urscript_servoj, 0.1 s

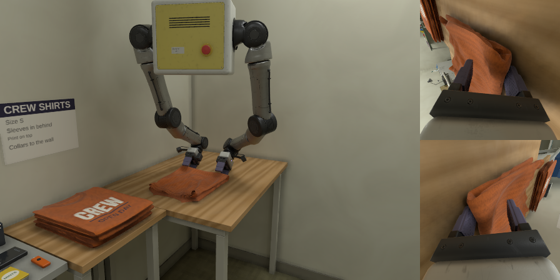R joints 7 10 -43 66 51 -98 -43, 214 -78 819, -73 21 -65, -63 18 76, 62. L joints 10 -8 -16 51 -3 -113 -86, 267 110 819, -73 21 -65, 62 -18 -76, 62. Torso joints 606. Base. Camera -1186 -304 1302, 96 19 -21, 20 -98 1
servoj([0.1231, 0.1687, -0.7472, 1.1447, 0.8847, -1.7129, -0.7574]) # right
rq_move(88) # right
servoj([0.1705, -0.1465, -0.2739, 0.8972, -0.0480, -1.9669, -1.5076]) # left
rq_move(86) # left
set_torso([0.606])
set_base([0.000, 0.000, 0.0000])

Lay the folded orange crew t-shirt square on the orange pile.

servoj([0.1097, 0.1684, -0.7513, 1.1540, 0.8865, -1.7180, -0.7518]) # right
rq_move(196) # right
servoj([0.1512, -0.1420, -0.2703, 0.9136, -0.0459, -1.9823, -1.5033]) # left
rq_move(195) # left
